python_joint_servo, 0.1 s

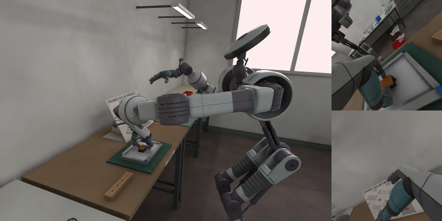R joints 24 65 30 138 -115 60 -80, 609 -338 1165, 49 76 -43, 82 -57 -9, 119, tips 21 -14 152, 30 130 154, 6 130 155. L joints 119 27 -105 83 121 -98 -146, 672 80 831, -5 -17 -98, 96 -29 0, 16, tips 24 -33 133, 26 -82 135, 9 -55 79. Torso joints 397. Camera 549 1076 1385, 0 -95 -30, -100 -1 4
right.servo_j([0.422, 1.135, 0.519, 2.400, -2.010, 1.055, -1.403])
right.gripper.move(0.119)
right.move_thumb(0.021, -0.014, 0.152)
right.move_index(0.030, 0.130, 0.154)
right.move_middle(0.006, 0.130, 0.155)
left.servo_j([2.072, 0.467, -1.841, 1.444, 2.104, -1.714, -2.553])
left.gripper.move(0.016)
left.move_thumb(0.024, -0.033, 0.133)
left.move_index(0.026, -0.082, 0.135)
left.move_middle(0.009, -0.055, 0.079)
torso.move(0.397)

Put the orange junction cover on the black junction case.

left.servo_j([2.073, 0.467, -1.842, 1.448, 2.100, -1.712, -2.546])
left.gripper.move(0.000)
left.move_thumb(0.024, -0.035, 0.132)
left.move_index(0.027, -0.078, 0.134)
left.move_middle(0.009, -0.055, 0.080)
